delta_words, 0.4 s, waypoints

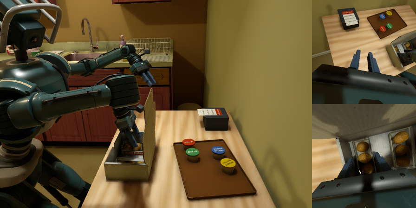R -102 524 868, 35 94 -4, -12 0 -99, 63. L -35 367 1151, 56 73 -40, -58 0 -82, 22. Base. Camera 588, -1 39 92, 100 4 0

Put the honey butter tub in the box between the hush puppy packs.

R up 162 near 10 ccw 5 tipright 1 open 7 B500500500
